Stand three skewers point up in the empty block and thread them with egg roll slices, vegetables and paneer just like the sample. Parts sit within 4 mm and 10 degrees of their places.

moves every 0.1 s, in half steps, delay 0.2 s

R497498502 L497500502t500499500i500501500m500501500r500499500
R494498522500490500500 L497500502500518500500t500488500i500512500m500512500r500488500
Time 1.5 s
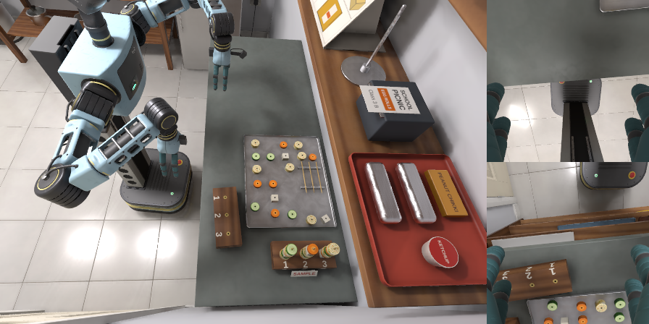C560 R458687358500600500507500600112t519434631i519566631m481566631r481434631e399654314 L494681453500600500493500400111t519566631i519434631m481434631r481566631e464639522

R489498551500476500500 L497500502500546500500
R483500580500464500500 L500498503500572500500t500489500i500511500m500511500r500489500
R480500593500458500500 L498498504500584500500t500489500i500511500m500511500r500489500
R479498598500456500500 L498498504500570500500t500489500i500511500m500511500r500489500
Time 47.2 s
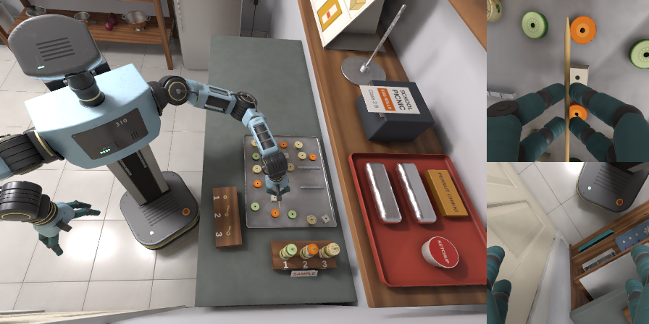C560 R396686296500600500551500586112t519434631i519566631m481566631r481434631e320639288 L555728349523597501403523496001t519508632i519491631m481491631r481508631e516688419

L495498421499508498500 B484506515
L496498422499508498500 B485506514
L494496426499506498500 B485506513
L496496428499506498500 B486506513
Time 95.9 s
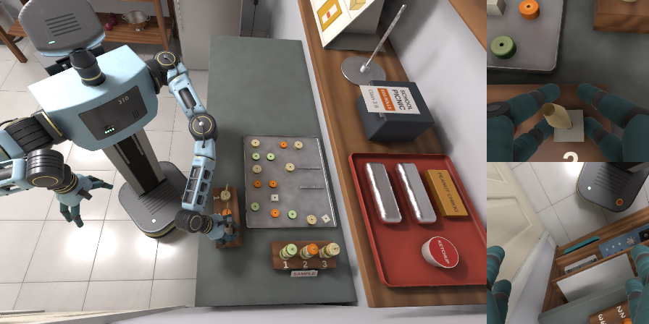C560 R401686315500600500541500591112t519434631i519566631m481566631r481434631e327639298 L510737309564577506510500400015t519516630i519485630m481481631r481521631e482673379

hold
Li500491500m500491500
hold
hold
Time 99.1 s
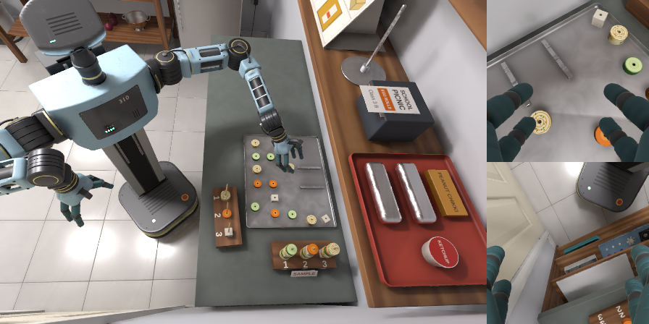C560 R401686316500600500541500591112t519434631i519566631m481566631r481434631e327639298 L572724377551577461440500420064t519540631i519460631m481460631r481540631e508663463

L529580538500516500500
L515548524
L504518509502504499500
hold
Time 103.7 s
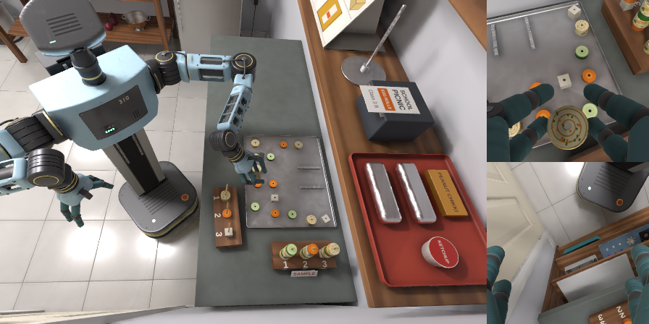C560 R401686316499600500541500591112t519434631i519566631m481566631r481434631e327639298 L530705350562577484476500403026t519522630i519480630m481474631r481526631e514657436

L384488423500474500500e452480361
L386492423500476500500e437460367
L397494430500480500500e428452379
L410496440498484501500e429454403
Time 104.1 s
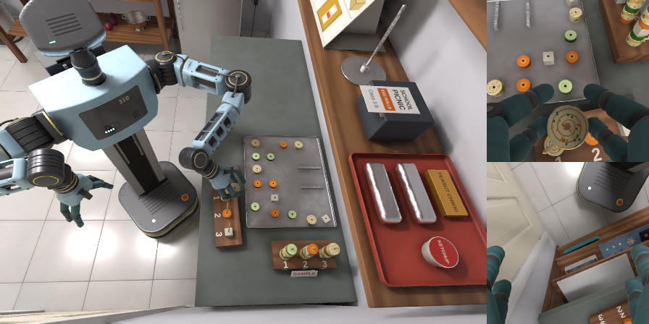C560 R401686315500600500541500591112t519434631i519566631m481566631r481434631e327639298 L511702336564577495492500400026t519522630i519480630m481474631r481526631e509655411

L441498462498490501500e450468440
hold
hold
L501500504
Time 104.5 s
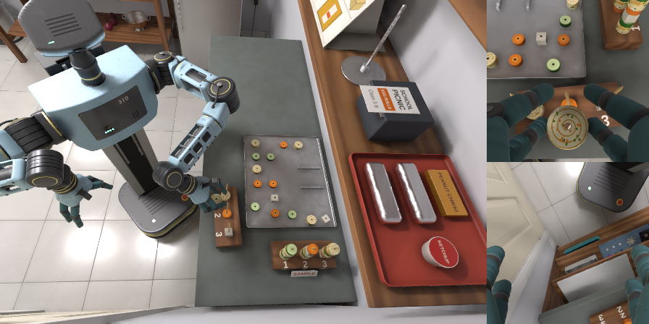C560 R401687315500600500541500591112t519434631i519566631m481566631r481434631e327639298 L497702327564576501501501400026t519522630i519480630m481474631r481526631e498648394

hold
hold
hold
hold
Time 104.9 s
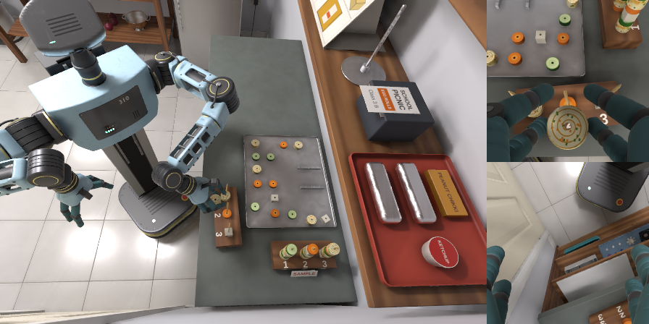C560 R401686315500600500541500591112t519434631i519566631m481566631r481434631e327639298 L497702327564577501502500400026t519522630i519480630m481474631r481526631e497647393

hold
L502500506
hold
hold
hold
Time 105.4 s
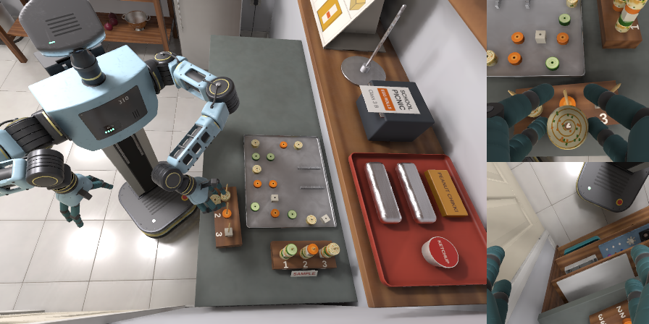C560 R401686315500600500541500591112t519434631i519566631m481566631r481434631e327639298 L497702327564577501501500400026t519522630i519480630m481474631r481526631e497647393

L500498503
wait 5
L535498506
L566498511
L573500510
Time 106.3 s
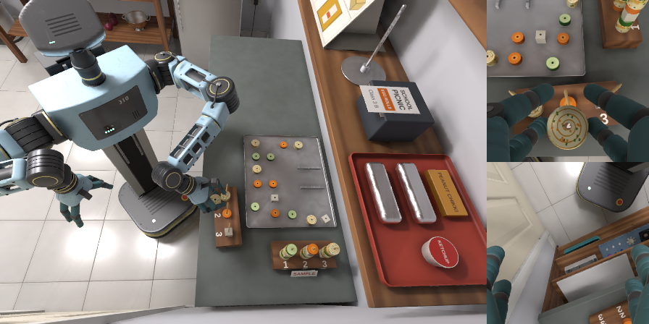C560 R401686315500600500541500591112t519434631i519566631m481566631r481434631e327639298 L497702327564577501501500400026t519522630i519480630m481474631r481526631e497647393

L554502509
L529506505
L511512504
L500522503
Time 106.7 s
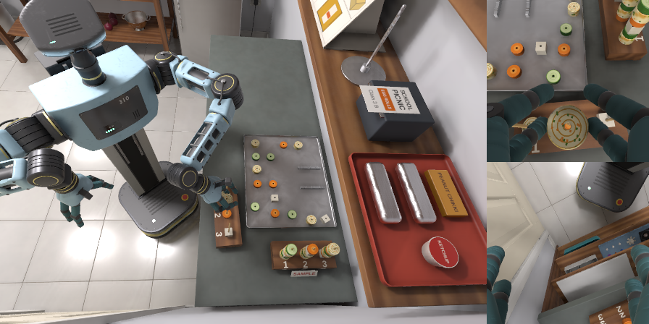C560 R401686316500600500541500591112t519434631i519566631m481566631r481434631e327639298 L508702328564577501502500400026t519522630i519480630m481474631r481526631e500647397

L497536502
L497558500
L498576497
L498590497
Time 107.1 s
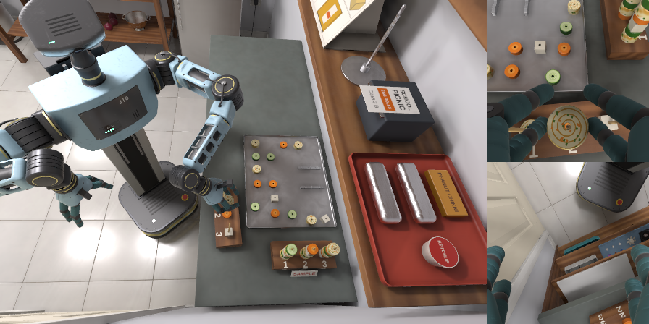C560 R401686315500600500541500591112t519434631i519566631m481566631r481434631e327639298 L508707328564577501502500400026t519522630i519480630m481474631r481526631e501649397

L498594497
L497596500
L498590501
L498570504
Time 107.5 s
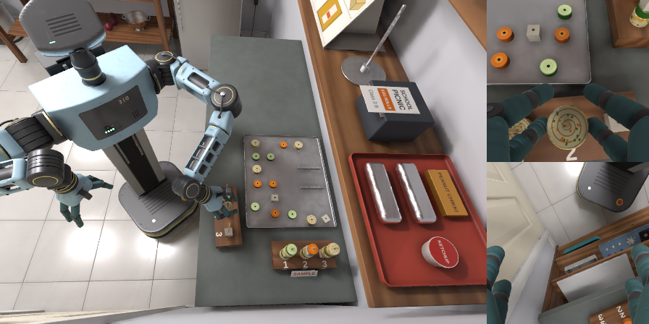C560 R401686315500600500541500591112t519434631i519566631m481566631r481434631e327639298 L508722327564577501502500400026t519522630i519480630m481474631r481526631e500656394

L498544504
L500522503
hold
L500500503
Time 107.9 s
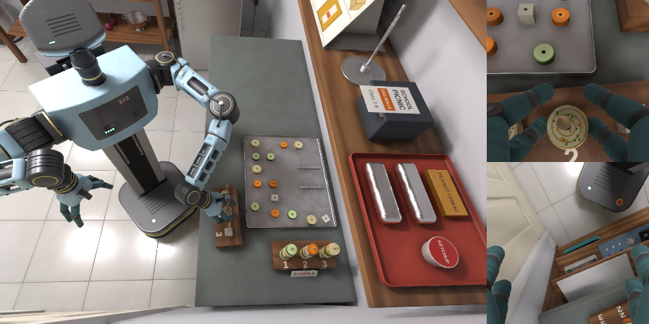C560 R401686315500600500541500591112t519434631i519566631m481566631r481434631e327639298 L508733327564577501502500400026t519522630i519480630m481474631r481526631e498662392

hold
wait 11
Lt500502500i500498500m500503499r500496499
Lt500509501i500491501m500496500r500504500
Lt500515501i500484501m500489500r500511500
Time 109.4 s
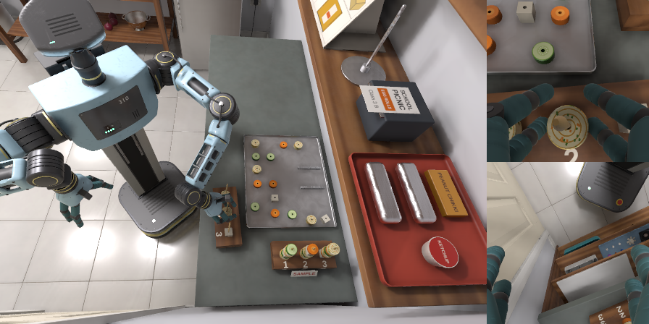C560 R401686315500600500541500591112t519434631i519566631m481566631r481434631e327639298 L507734327564577501501500400026t519522630i519480630m481474631r481526631e498663392

Lt500515501i500483501m500487500r500513500
hold
hold
hold
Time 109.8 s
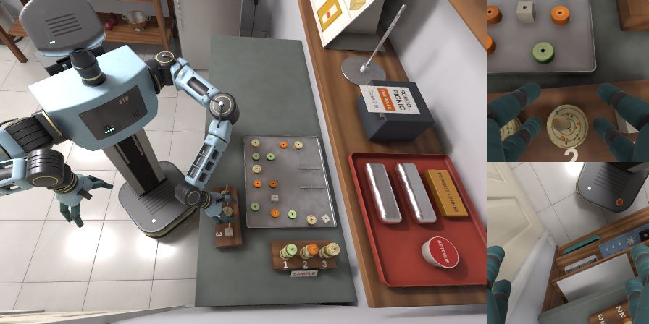C560 R401686315500600500541500591112t519434631i519566631m481566631r481434631e327639298 L507734327564577501501500400055t519536631i519465631m481465631r481535631e498663392

Lm500499500
L500494503
L500486503
L502460503
L505426504
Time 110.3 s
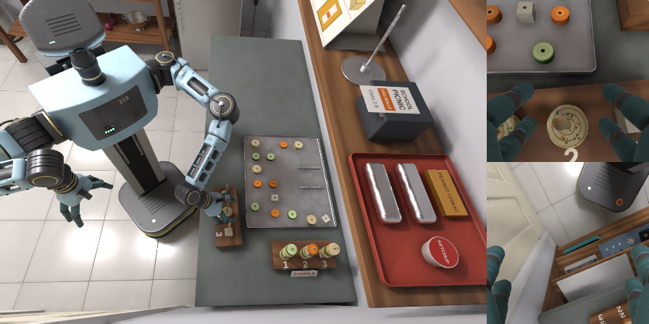C560 R401686315500600500541500591112t519434631i519566631m481566631r481434631e327639298 L507733327564577501501500400061t519539631i519461631m481461631r481539631e498663392

L510396503
L515378504
L527374502
L538374504
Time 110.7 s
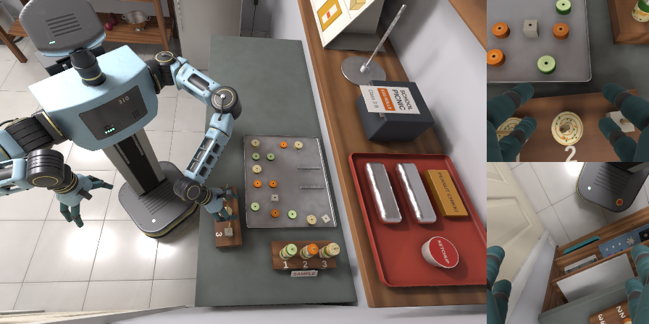C560 R401686315500600500541500591112t519434631i519566631m481566631r481434631e327639298 L508721327564577501501500400061t519539631i519461631m481461631r481539631e500658394

L562394506500502500500
L589424508500508500500
L614456509499516498500
L628480511500524497500
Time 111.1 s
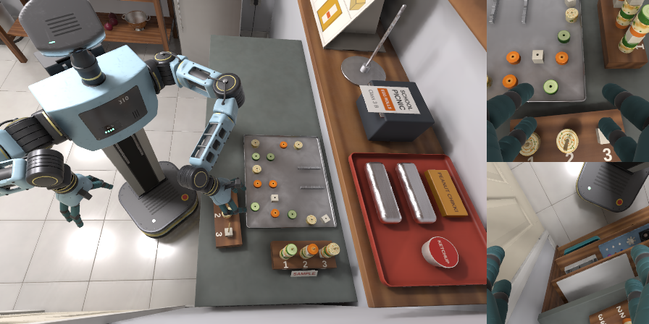C560 R401686315500600500541500591112t519434631i519566631m481566631r481434631e327639298 L516701327564577500501500400061t519539631i519461631m481461631r481539631e502648399

L633496510500530497500
L634504511499534498500
L633516510499538498500
L630530509499540498500
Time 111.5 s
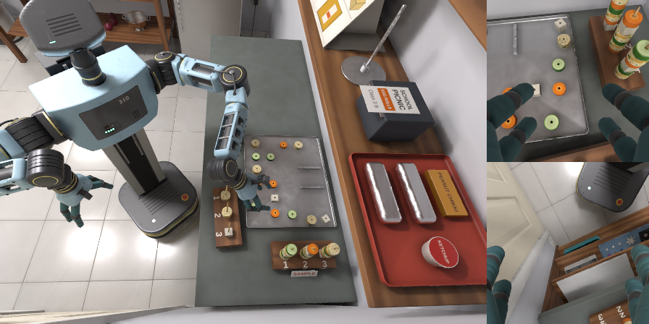C560 R401686315500600500541500591112t519434631i519566631m481566631r481434631e327639298 L537698328563577492487501401061t519539631i519461631m481461631r481539631e506647407

L620552509499542498500
L609572508499542498500
L592592506499542498500
L576608505499540498500
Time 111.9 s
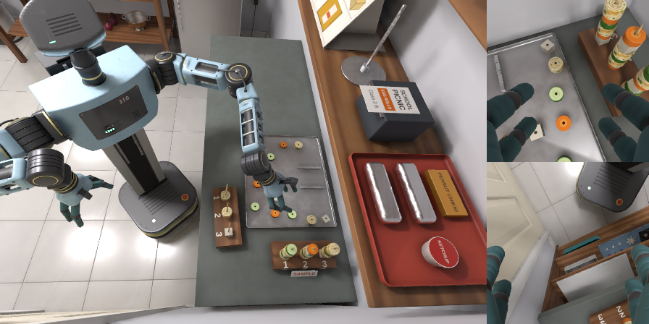C560 R401686316500600500541500591112t519434631i519566631m481566631r481434631e327639298 L558703329560577478465500406062t519539631i519461631m481461631r481539631e510651415

L559620505499540498500
L544626505499538498500
L534622505497534500500
L524614505497528500500
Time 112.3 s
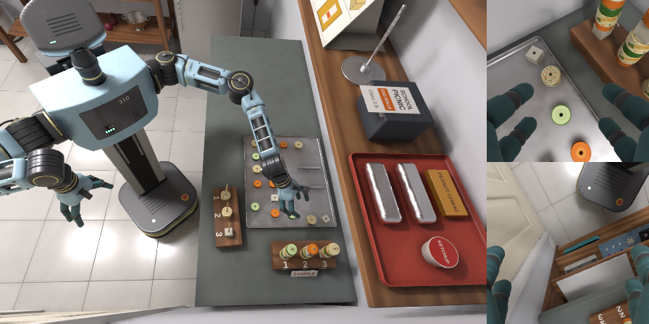C560 R401686316500600500541500591112t519434631i519566631m481566631r481434631e327639298 L571721329553577465444501417062t519539631i519461631m481461631r481539631e511661417

L515586504499518498500
L505550504499510498500
hold
L497504502
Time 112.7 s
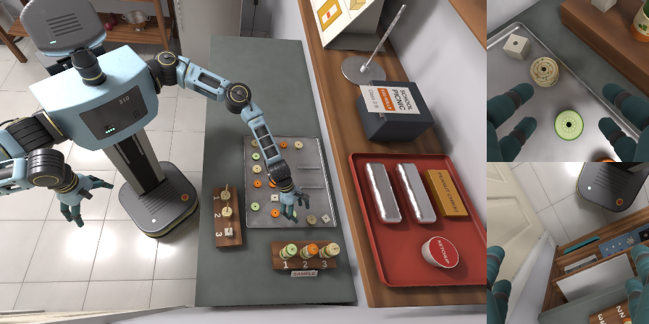C560 R401686316500600500541500591112t519434631i519566631m481566631r481434631e327639298 L576739329547577457432500426062t519539631i519461631m481461631r481539631e509671414

hold
hold
hold
hold
L496498501
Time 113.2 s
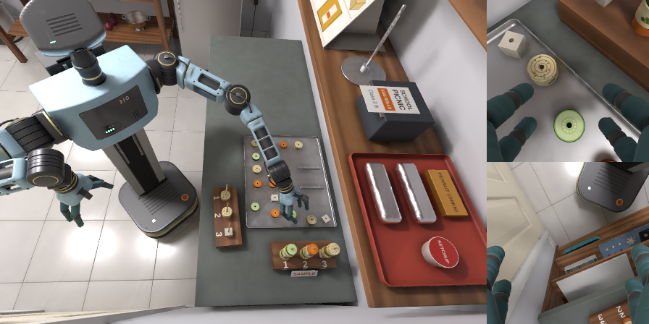C560 R401686316500600500541500591112t519434631i519566631m481566631r481434631e327639298 L576740329547576456432500427062t519539631i519461631m481461631r481539631e509673414

hold
L496498501
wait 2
L498526501t500493500i500507500m500507500r500493500
L498548501t500488500i500512500m500512500r500488500
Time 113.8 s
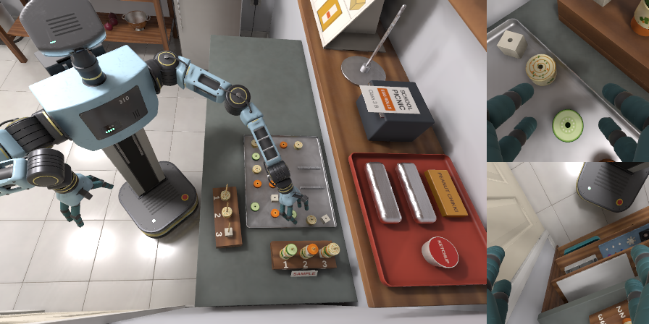C560 R401686316500600500541500591112t519434631i519566631m481566631r481434631e327639298 L576740329547576456432500427062t519539631i519461631m481461631r481539631e509673413

L498548501t500488500i500512500m500512500r500488500
L498528501t500488500i500512500m500512500r500488500
Lt500498500i500502500m500502500r500498500
Lt500496499i500506499m500506499r500494499
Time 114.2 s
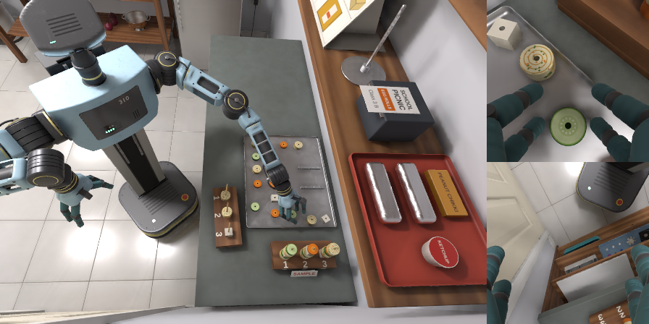C560 R401686316500600500541500591112t519434631i519566631m481566631r481434631e327639298 L576747329547577456432500427040t519528631i519471631m481471631r481529631e507677411

Lt500496500i500505500m500505500r500495500
L497498502
Lt499500500i500501500m500502500r500498500
Lt500499499i500503499m500505498r500495498
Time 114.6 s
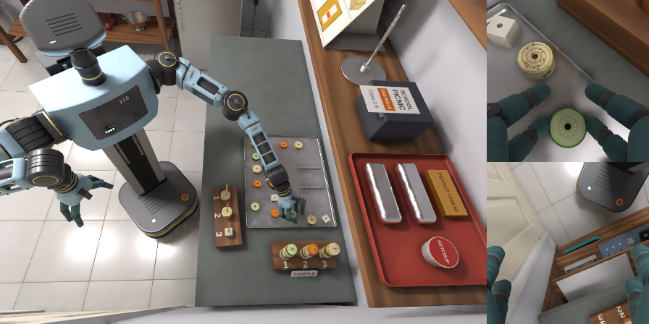C560 R401686316500600500541500591112t519434631i519566631m481566631r481434631e327639298 L576747328547576456432500427028t519522631i519477631m481475631r481525631e507677410

L497484502i500502499m500505498
L497454502
L485422506500506500500r500495499e523448537
L462400513500512500500
L438396524500520500500
